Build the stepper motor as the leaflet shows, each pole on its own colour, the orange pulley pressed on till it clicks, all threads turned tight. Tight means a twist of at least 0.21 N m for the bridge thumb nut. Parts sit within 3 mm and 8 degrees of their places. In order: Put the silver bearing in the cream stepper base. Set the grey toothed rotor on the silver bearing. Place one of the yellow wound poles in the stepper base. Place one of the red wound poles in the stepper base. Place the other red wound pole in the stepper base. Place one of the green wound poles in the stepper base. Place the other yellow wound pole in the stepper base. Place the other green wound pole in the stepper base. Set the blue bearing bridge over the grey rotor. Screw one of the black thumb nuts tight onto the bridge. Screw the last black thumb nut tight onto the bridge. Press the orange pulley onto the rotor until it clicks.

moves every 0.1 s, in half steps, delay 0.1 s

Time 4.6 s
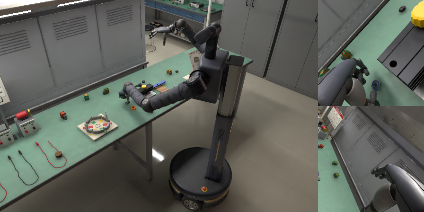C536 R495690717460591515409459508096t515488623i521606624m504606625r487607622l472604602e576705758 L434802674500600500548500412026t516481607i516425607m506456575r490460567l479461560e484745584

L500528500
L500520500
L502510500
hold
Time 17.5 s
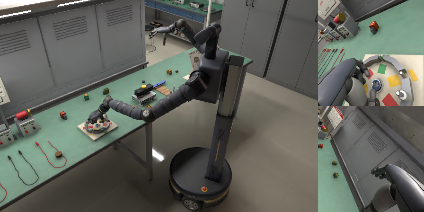C536 R495690717460590516409459507096t515488623i521606624m504606625r487607622l472604602e576706758 L390796600500600500600500501020t517478607i517429608m506456574r491460565l479461559e484744558

L502458500500500502500
L514464506502506508500
L528472512504514516500
L538470518504520522500
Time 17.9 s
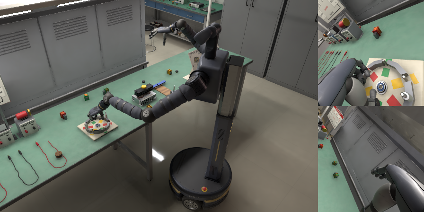C536 R495690717460590516409459507096t515488623i521606624m504606625r487607622l472604602e576706758 L391788600497600501600503500020t517478607i517429608m506456574r491460566l479461559e484743555

L544464520504524524500
L548456526504526524500
L552450528504528522500
L558444532502530520500e522488448
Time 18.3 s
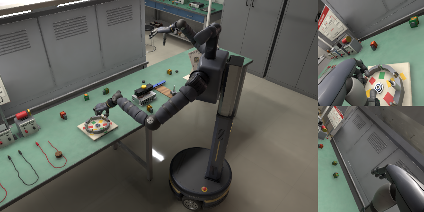C536 R495690717460590516409459507096t515488623i521606624m504606625r487607622l472604602e576706758 L401778606478597506595523480020t517478607i517429608m506456574r491460566l479461559e493746540

L562442536500530518500e516482454
L568442540498530518500
L570444542498530518500
L570452544498528516500
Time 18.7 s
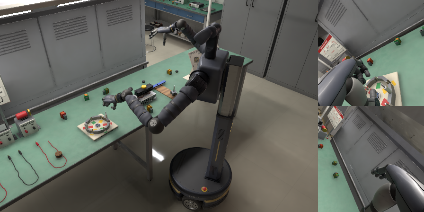C536 R495690717460590516409459507096t515488623i521606624m504606625r487607622l472604602e576706758 L413767613467594512586535462020t517478607i517429608m506456574r491460566l479461559e495743533

L568464542496526514500
L558480536498520512500
L544492528498514510500
L524498516500508506500
